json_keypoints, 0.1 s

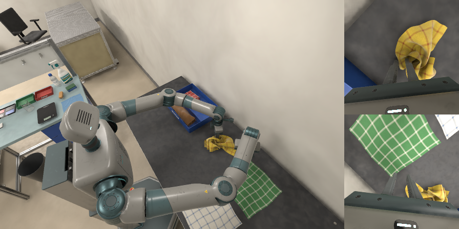R 771 -139 81, 1 0 -100, -82 57 -1, 35. L 723 96 15, -1 -2 -100, -33 -94 2, 26. Base. Camera 320 -497 1150, 12 63 -77, 93 -35 -13
{"right": {"points": [769.5, -138.8, 201.3, 793.2, -154.6, 81.5, 747.8, -123.2, 81.1]}, "left": {"points": [723.8, 97.7, 134.5, 715.4, 74.2, 14.9, 730.7, 117.2, 14.1]}, "base": [0.0, 0.0, 0.000]}

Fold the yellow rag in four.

{"right": {"points": [770.0, -138.9, 201.1, 793.6, -154.7, 81.3, 748.2, -123.3, 80.9]}, "left": {"points": [721.5, 94.9, 131.3, 714.3, 73.8, 11.6, 727.9, 112.2, 11.0]}, "base": [0.0, 0.1, 0.000]}
